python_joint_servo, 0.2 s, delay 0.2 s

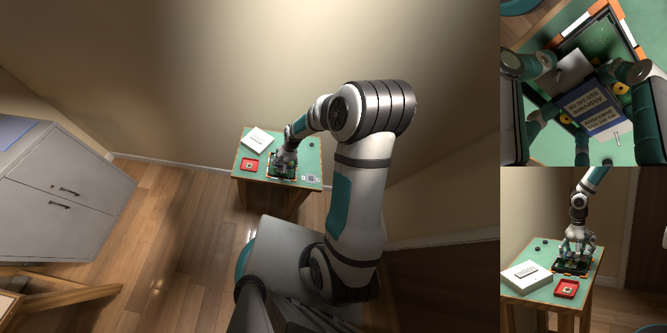R joints -22 36 112 1 31 14, 513 184 60, 1 1 -100, 99 13 1, 97, tips 0 -56 147, 35 -11 146, 35 46 146, -34 43 146, -35 -11 146. Torso joints 704. Camera 6 209 834, 48 16 -86, 31 -95 0
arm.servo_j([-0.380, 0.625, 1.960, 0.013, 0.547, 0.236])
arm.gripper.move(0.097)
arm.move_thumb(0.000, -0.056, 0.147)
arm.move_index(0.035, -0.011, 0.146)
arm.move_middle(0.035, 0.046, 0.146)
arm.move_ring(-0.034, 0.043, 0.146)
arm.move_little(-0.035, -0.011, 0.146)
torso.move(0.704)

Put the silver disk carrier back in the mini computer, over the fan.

arm.gripper.move(0.099)
arm.move_thumb(0.000, -0.058, 0.147)
arm.move_index(0.037, -0.011, 0.146)
arm.move_middle(0.036, 0.046, 0.147)
arm.move_ring(-0.035, 0.045, 0.147)
arm.move_little(-0.036, -0.012, 0.147)
